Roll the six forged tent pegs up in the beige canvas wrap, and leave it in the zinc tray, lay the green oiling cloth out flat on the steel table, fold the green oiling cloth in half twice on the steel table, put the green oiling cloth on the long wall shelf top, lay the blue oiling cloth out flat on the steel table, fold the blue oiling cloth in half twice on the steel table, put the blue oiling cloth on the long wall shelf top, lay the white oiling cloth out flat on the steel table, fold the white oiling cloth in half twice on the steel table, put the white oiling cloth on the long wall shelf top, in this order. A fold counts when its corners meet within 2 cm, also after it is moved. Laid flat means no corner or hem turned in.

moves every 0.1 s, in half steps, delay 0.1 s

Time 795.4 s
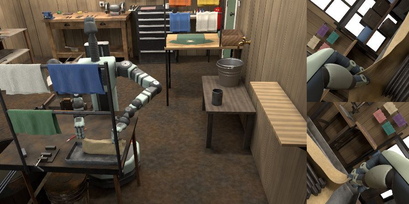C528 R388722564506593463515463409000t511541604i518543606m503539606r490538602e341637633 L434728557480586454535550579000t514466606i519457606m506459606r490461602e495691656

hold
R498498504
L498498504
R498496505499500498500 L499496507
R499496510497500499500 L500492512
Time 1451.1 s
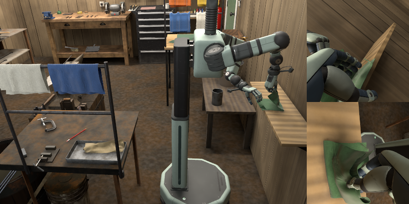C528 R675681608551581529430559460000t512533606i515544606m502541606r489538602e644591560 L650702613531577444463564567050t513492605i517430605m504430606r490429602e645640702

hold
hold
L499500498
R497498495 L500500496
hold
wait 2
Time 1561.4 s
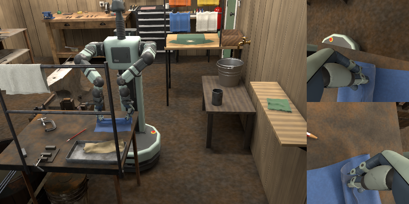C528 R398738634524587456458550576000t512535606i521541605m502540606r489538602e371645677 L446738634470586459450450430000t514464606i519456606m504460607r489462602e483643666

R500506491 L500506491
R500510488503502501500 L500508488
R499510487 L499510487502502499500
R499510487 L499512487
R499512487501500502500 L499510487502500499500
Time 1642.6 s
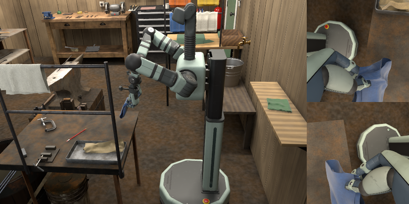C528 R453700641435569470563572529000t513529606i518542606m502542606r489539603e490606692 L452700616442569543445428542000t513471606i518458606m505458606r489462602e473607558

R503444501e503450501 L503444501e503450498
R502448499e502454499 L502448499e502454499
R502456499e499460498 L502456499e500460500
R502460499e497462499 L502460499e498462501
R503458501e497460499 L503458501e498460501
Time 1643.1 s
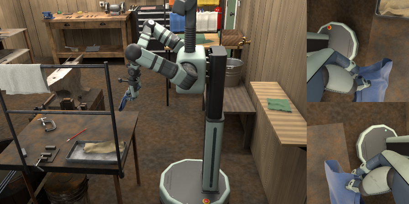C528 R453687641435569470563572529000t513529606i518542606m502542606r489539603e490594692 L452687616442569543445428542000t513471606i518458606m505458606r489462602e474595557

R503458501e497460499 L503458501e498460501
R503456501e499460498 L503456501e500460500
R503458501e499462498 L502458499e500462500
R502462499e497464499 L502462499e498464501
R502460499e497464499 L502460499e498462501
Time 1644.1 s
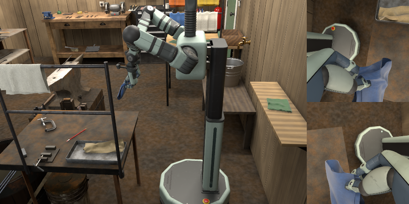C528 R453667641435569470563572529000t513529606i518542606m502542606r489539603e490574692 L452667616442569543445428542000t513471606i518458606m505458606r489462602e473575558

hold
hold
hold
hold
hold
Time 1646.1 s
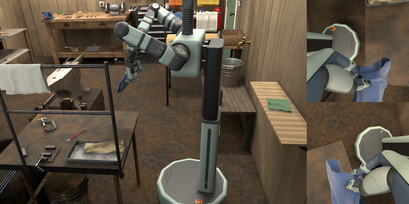C528 R455667663430569483568572516000t512529606i518542606m502542606r489539603e501574706 L449667639451569554454428552000t513471606i518458606m505458606r489462602e459575577

B508499452
L504498500500502500500 B509499450
B509499447
B509499443
B510500440
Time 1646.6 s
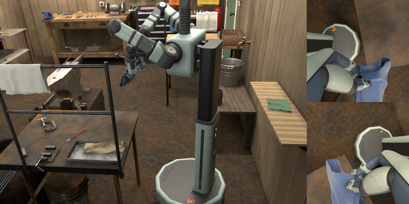C528 R462667683428569497569572503000t512529606i518542606m502542606r489539603e515574717 L451667661463569562465428560000t513471606i518458606m505458606r489462602e449575599

B511499438
L502498499 B512499435
B512499432
B512499430
B512498428
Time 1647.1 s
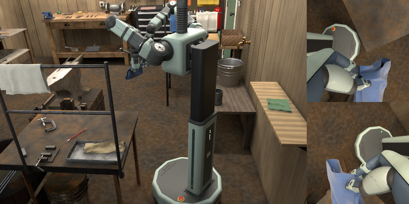C528 R475667707429569514568572486000t512529606i518542606m502542606r489539603e535574726 L459667688480569569481428566000t514471606i518458606m505458606r489462602e442575628

B513498425
B513499423
B513499421
B513499420
B514498419
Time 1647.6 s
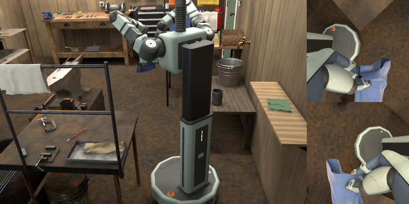C528 R498667730437569534561572467000t512529606i518542606m502542606r489539603e561574731 L478667716500569572501428569000t514471606i518458606m505458606r489462602e444575663

B514498417
B515498415
B515499414
B515499414
B515498412
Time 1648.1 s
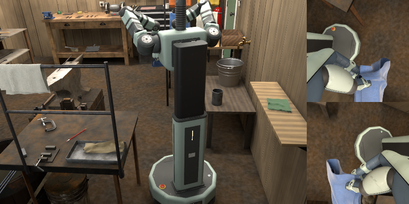C528 R526667745449569550549572451000t512529606i518542606m502542606r489539603e584574729 L503667737521569569520428566000t514471606i518458606m505458606r489462602e454575693

B515498411
B515498411
B515498412
B515498411
B515498411
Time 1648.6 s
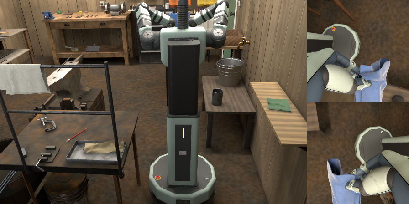C528 R566667751470569565528572437000t512529606i518542606m502542606r489539603e617574714 L542667753544569557542428555000t514471606i518458606m505458606r489462602e483575732

B515498410
B515498411
B515499412
B515499412
B515498413
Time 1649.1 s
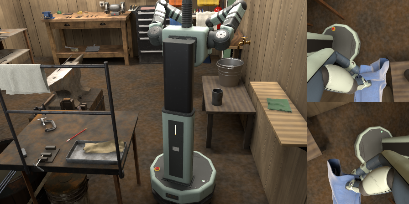C528 R603667744493569572506572431000t511530606i518542606m502542606r489539603e639574693 L580667754560569540558428538000t514471606i518458606m505458606r489462602e518575753

B515498414
B515498415
B514499415
B514499418
B514498419
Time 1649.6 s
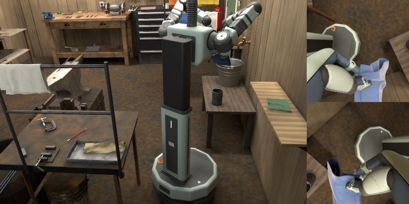C528 R634667727516569570484572433000t511530606i518542606m502543606r489539603e651574667 L615667744570569519567428518000t514471606i518458606m505458606r489462602e555575762

B514498421
B513499422
B512499425
B512498427
B512498429
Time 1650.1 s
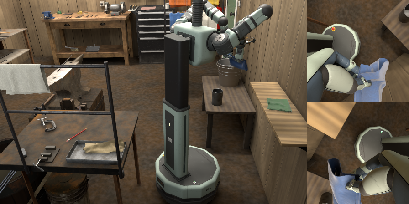C528 R654667706534569564467572439000t511530606i518542606m502543606r489539603e655574646 L640667727572569500569428500000t514471606i518458606m505458606r489462602e584575761

B512499432
B512499434
B511499437
B510499439
B510500442
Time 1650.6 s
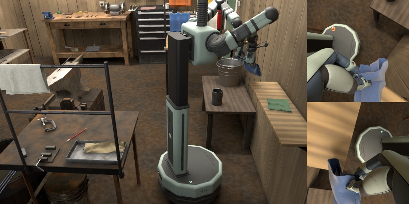C528 R669667680549569552452572450000t511530606i518542606m502543606r489540603e653574619 L661667704570569481567428481000t514471606i518458606m505458606r489462602e619575750

B509500445
B509499449
B508499452
B508499455
B507499458
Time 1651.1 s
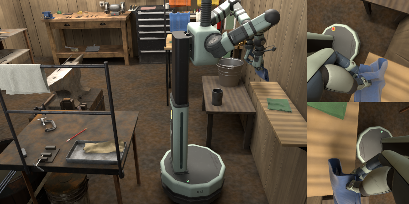C528 R674667660558569542443572460000t511530606i518542606m502543606r489540603e648574602 L671667684565569468562428469000t514471606i518458606m505458606r489462602e639575738

B507500461
B506500464
B505500468
B505499473
B504500476
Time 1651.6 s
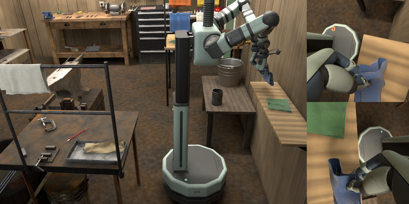C528 R676667647563569535439572467000t511530606i518542606m502543606r489540603e643574594 L675667671561569461558428462000t515471606i518458606m505458606r489462602e649575729

B504500479
B503500483
B502500487
B501500491
B501500495
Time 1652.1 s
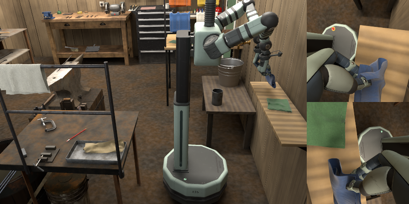C528 R676667639565569531437572471000t510530606i518542606m502543606r489540603e639574588 L677667664558569457555428458000t515471606i518458606m505458605r489462602e655575722

hold
hold
R501502502 L501502502
R505506504 L505506504
R511512507 L511512507
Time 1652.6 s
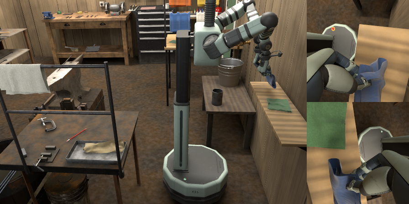C528 R676667639565569530437572471000t510530606i518542606m502543606r489540603e639574588 L678667664558569456555428458000t515471606i518458606m505458605r489462602e656575722

R515516510 L516518512
R516522512 L517522513
R515524514501500497500 L514524513499500498500
R511526512 L510526513
R508526509 L508526509
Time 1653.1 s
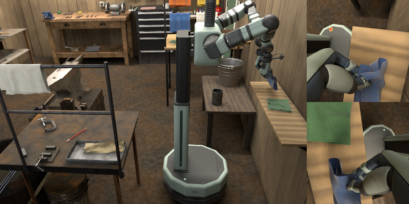C528 R681673642566569531438573471000t510530606i518542606m502543606r489540603e643578591 L682673666558569456555427458000t515471606i518458606m505458605r489462602e658579723

R503526505 L504524507
R499526503 L500526504499500498500
R494526501501500497500 L495526503
R489526501 L488528502499500498500
R482528501 L482526501
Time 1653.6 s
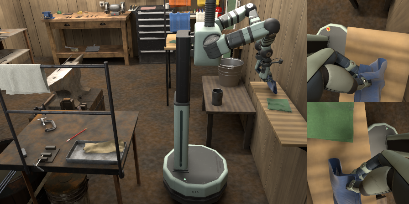C528 R681680643567568531438573472000t510530606i518542606m502543606r489540603e646583594 L683680668559568456554427459000t515471606i518458606m505458605r489462602e660583724

R478526501501500497500 L478526501499500498500
R476526502 L476526502
R476524502 L476524502
R476524502 L476524502
R476524502 L476524502
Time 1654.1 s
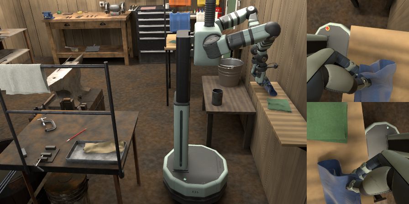C528 R676688644567567531439574472000t511530606i518542606m502543606r489540603e648588595 L677688669559567456553426459000t515471606i518458606m505458605r489462602e662589722

R476522502 L475524500
R473522501 L475522500
R476522502 L474520503
R474522503 L474522503
R473520501 L476520502
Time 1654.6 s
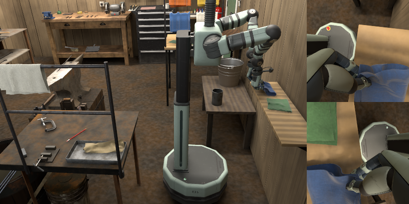C528 R670694644567567531439574472000t511530606i518542606m502543606r489540603e649592596 L672694669559567456553426459000t515471606i518458606m505458605r489462602e663592721

R475520500499500503500 L473520501
R474520503 L473520501501500502500
R474520503499500503500 L476520502
R476518502 L476518502502500503500
R480514502499500503500 L480514502
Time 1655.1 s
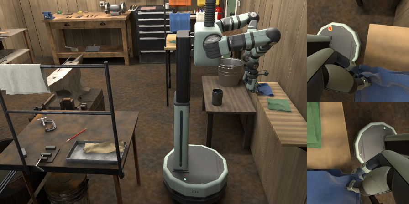C528 R664699645566568531438573471000t511530606i518542606m502543606r489540603e651596599 L665699670559568456554427459000t515471606i518458606m505458605r489462602e664597718

R485510502 L485510502
R488506500498500501500 L489506501501502502500
R493504499 L493504499
hold
hold
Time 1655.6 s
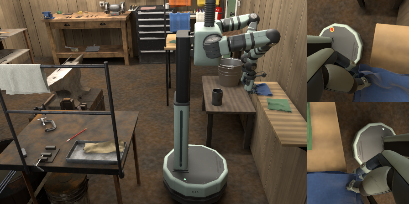C528 R661701645566569530437572471001t511529606i518542606m502543606r489540603e652598600 L663702670557569456555428458000t515471606i519457606m505459605r489462602e665599717

Rr501498499
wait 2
Rt505533484 Li497520490
R498500501500500500500t504527489i498487494m502493496r500501499 L497498499499500498500t501474489i498514494m499505497r500498500
Rt503516496i499494498m501497498r500502499 Lt499485495i499506497m499501498r500496500
R498500501502500499500t501503499i499504500m501504499r500506499 L499500498t499498499i501494501m499494500r499490501
R500500500501500497500t501506499i498500500m500499499r501502499 L501498497499500498500t499495499i502499499m500497500r500495500
R500500500501500497500t502504498i499504499m500502498r501505499 Lt498499499i501497499m500495500r500494500
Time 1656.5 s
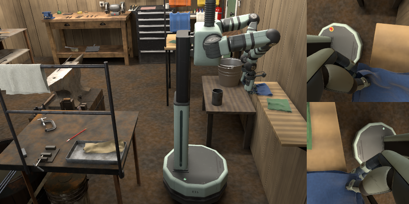C528 R661701646566568531438573472004t511529606i518544606m503546606r489544602e652598600 L663702670558569456555427459003t514469605i518453606m503455605r489455602e665599717

Rt502507498i499504500m500498499r500501500 L499498498499500498500t498498499i500500498m500498500r501498500
R501500502502500499500t502504498i499506498m500502499r500504500 L500498500498500497500t498502499i500497499m500495500r500495500
R501500502502500496500t502504498i499504498m501500499r500501500 L499498498t499501499i500498499m500499500r500498500
R499500503t502500498i499507498m501504499r500504500 L499498498498500497500t500505499i500495500m500497500r500496500
R498498501502500496500t502500498 L499498498498500497500t500503500i500498501m500499500r500498500
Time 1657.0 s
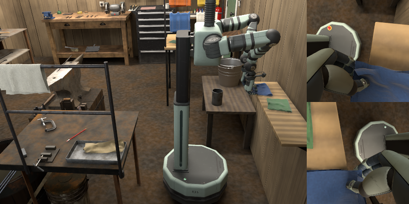C528 R662701646568567531440575472005t512531604i517550604m503548605r490548602e652598600 L663701669559567455553426460007t512470604i518450605m503450605r489450602e665599717

R500496500502500495500t501495499i500506499m500507499r500505500 L499498498498500497500t501506501i500496501m500495500r500495500
R500498500502500495500t500494501i501503502m500505501r500505500 L499498498497500495500t501503501i500498501m500497500r500497500
R501498502t499491502i501504502m499506501r500507500 L499500498495500496500t500506500i500495500m500494500r500494500
R501498502502500496500t499493502r500506500 Lt500501500i500499500m500499500r500499500
Rt499492501i500505501m500506500r500507500 L499498498498500497500t500504500i500497500m500497500r500497500
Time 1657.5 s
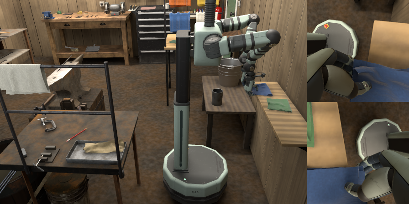C528 R662701646570564532442577473020t513524604i517557605m503556605r489556602e652599600 L664701669562563453550422462020t512477604i518444606m503444605r489444602e665600717

R498500501502500496500t500498500i500500501m500501500r500501500 L499498498498500497500t500501500i500499500m500499500r500499500
R498502501501500497500t500496500i500503500m500503500r500503500 L499502498t500505500i500496500m500496500r500495500
R500504500t500499500i500499500m500499500r500500501 L500504500t500501500i500499500m500499500r500499500
R500506500t500496500i500504500m500504500r500504500 L500506500t500504500i500496500m500497500r500497500
R500508500t500499500i500501500m500501500r500501500 L500508500t500501500i500499500m500499500r500499500
